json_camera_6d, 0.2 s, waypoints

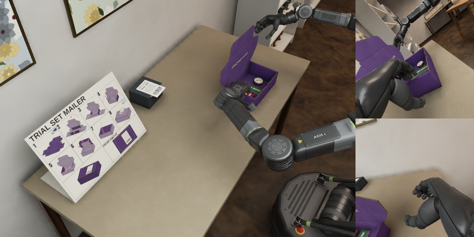R 429 -433 1689, -60 79 13, -67 -59 45, 56, tips 15 11 124, 21 82 125, 4 82 125, -12 83 121, -27 85 109. L 286 -87 1460, 22 36 91, -47 85 -22, 59, tips 15 -10 124, 21 -84 125, 4 -84 126, -13 -85 122, -27 -87 109. Base. Camera 1089, 0 -69 -73
{"right": {"position": [0.429, -0.433, 1.689], "rotation": [-0.428, -0.182, -0.885, -0.672, -0.591, 0.446], "gripper": 0.056, "thumb": [0.015, 0.011, 0.124], "index": [0.021, 0.082, 0.125], "middle": [0.004, 0.082, 0.125], "ring": [-0.012, 0.083, 0.121], "little": [-0.027, 0.085, 0.109]}, "left": {"position": [0.286, -0.087, 1.460], "rotation": [0.853, 0.378, -0.361, -0.473, 0.852, -0.225], "gripper": 0.059, "thumb": [0.015, -0.010, 0.124], "index": [0.021, -0.084, 0.125], "middle": [0.004, -0.084, 0.126], "ring": [-0.013, -0.085, 0.122], "little": [-0.027, -0.087, 0.109]}, "base": [0.000, 0.000, 0.000]}

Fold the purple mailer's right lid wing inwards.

{"right": {"position": [0.395, -0.435, 1.696], "rotation": [-0.428, -0.352, -0.833, -0.573, -0.607, 0.551], "gripper": 0.056, "thumb": [0.015, 0.011, 0.124], "index": [0.021, 0.082, 0.125], "middle": [0.004, 0.082, 0.125], "ring": [-0.012, 0.083, 0.121], "little": [-0.027, 0.085, 0.109]}, "left": {"position": [0.288, -0.078, 1.473], "rotation": [0.851, 0.379, -0.363, -0.474, 0.852, -0.222], "gripper": 0.059, "thumb": [0.015, -0.009, 0.124], "index": [0.021, -0.084, 0.126], "middle": [0.004, -0.084, 0.126], "ring": [-0.013, -0.085, 0.122], "little": [-0.027, -0.086, 0.109]}, "base": [0.000, 0.000, 0.000]}
